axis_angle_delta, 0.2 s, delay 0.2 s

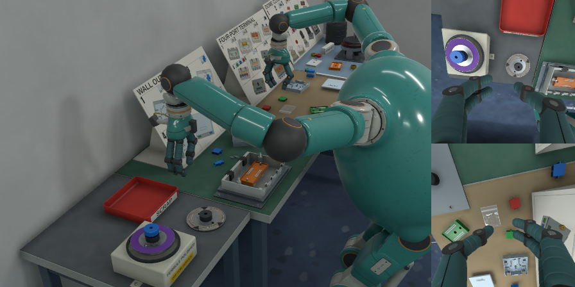R 455 -323 102, 1 0 -100, 98 -20 1, 32, tips 0 -25 145, 12 24 147, -12 24 146. L 427 477 222, 0 0 -100, 0 -100 0, 36, tips 0 27 146, 12 -26 147, -12 -26 147. Base. Camera -175 1494 955, 39 -78 -50, -91 -42 -5

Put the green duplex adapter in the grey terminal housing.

right position: 0.6 -7.0 -3.0; rotation: -0.35 -0.09 -0.93 1.8; gripper: 3.2; thumb: 0.0 0.0 0.0; index: 0.0 0.0 0.0; middle: 0.0 0.0 0.0
left position: 0.0 0.0 0.0; rotation: 0.93 0.16 -0.33 0.1; gripper: 3.6; thumb: 0.0 0.0 0.0; index: 0.0 0.0 0.0; middle: 0.0 0.0 0.0
base: 0.0 0.0 0.0
